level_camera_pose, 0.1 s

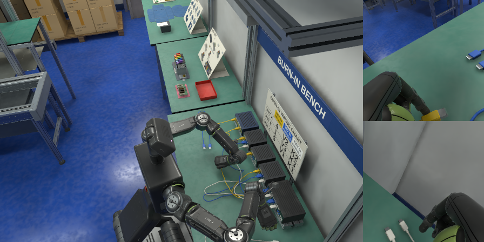R 318 1329 602, 15 99 6, 36 1 -93, 12, tips 15 28 124, 15 66 126, 6 43 74, -10 40 66, -21 39 60. L 132 1450 1065, 6 93 37, 100 -2 -10, 3, tips 15 -33 124, 16 -57 126, 6 -45 63, -10 -42 56, -22 -42 51. Base. Camera 1498, -6 70 71, 100 8 0
R579832401515599506536501407012t500500500i500500500m500500500r500500500l500500500 L533862516506593537600498490003t500500500i500500500m500500500r500500500l500500500 B500500500

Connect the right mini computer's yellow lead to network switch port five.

R579832401515599506536500407011 L532862524504593537600499492000t501489497i502512496l501501501
